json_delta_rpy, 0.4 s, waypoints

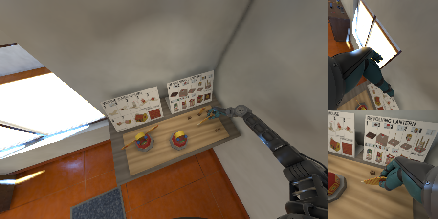R 490 -393 164, -21 43 -88, 97 21 -13, 0, tips 15 39 124, 24 54 125, 6 54 125, -10 42 56. L 406 346 780, 77 -34 -54, -20 -93 31, 96, tips 15 12 123, 21 -106 124, 4 -106 125, -13 -107 122. Base. Head -9 63. Camera 222 -9 927, 45 -7 -89, -15 -99 0

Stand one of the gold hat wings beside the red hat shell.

{"right": {"position": {"x": -45.1, "y": 40.2, "z": -6.8}, "rotation": {"roll": 26.9, "pitch": -0.4, "yaw": -2.1}, "thumb": {"thumb_x": 0.9, "thumb_y": 10.0, "thumb_z": -3.8}, "index": {"index_x": -1.3, "index_y": -5.6, "index_z": -2.1}, "middle": {"middle_x": -0.4, "middle_y": -4.7, "middle_z": -2.2}, "ring": {"ring_x": 0.1, "ring_y": -0.8, "ring_z": 0.3}}, "left": {"position": {"x": -0.1, "y": 0.0, "z": -0.1}}, "base": {"forward": -0.1, "left": 0.2, "turn_left": 0.0}, "head": {"pan": 0.1, "tilt": -0.1}}
